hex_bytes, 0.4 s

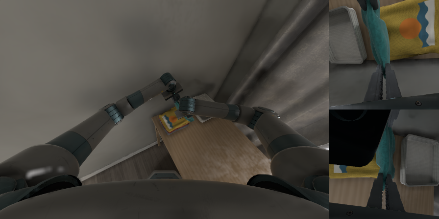R 147 635 408, 17 90 40, 88 -32 35, 7. L 81 635 533, 25 93 26, -85 34 -40, 7. Base. Head 0 54. Camera 1591, 0 82 58, 100 0 0

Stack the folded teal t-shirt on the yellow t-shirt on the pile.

7E67027F075F7E27EFF668069047E28A4827807F5D800800800800800
